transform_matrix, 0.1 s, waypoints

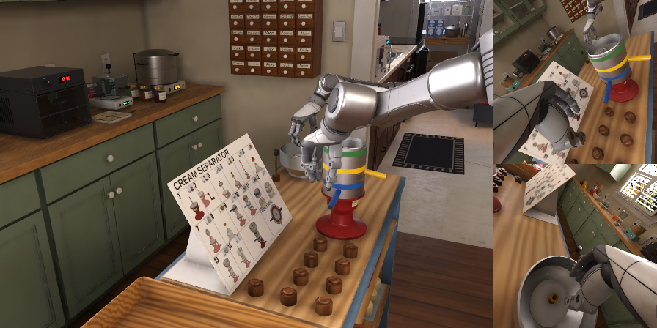R 779 -317 145, 0 0 -100, 64 77 0, 36, tips 14 24 134, 26 76 135, 7 76 135, -11 44 72. L 528 311 270, 0 1 -100, -76 64 0, 39, tips 14 -23 134, 26 -79 136, 7 -79 135, -11 -43 71. Base. Camera 267 1254 679, 41 -84 -35, -90 -43 -2
right matrix: -0.770 0.638 0.005 0.779 0.638 0.770 -0.001 -0.317 -0.004 0.002 -1.000 0.145; gripper: 0.036; thumb: 0.014 0.024 0.134; index: 0.026 0.076 0.135; middle: 0.007 0.076 0.135; ring: -0.011 0.044 0.072
left matrix: -0.644 -0.765 0.003 0.528 -0.765 0.644 0.006 0.311 -0.006 0.002 -1.000 0.270; gripper: 0.039; thumb: 0.014 -0.023 0.134; index: 0.026 -0.079 0.136; middle: 0.007 -0.079 0.135; ring: -0.011 -0.043 0.071
base: 0.000 0.000 0.000

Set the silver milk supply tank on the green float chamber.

right matrix: -0.775 0.632 -0.002 0.779 0.632 0.775 -0.005 -0.318 -0.001 -0.005 -1.000 0.075; thumb: 0.014 0.025 0.134; middle: 0.007 0.077 0.135
left matrix: -0.644 -0.765 0.002 0.527 -0.765 0.644 0.006 0.311 -0.006 0.002 -1.000 0.270; gripper: 0.038; index: 0.025 -0.078 0.135; ring: -0.011 -0.043 0.070
base: 0.000 0.000 0.001
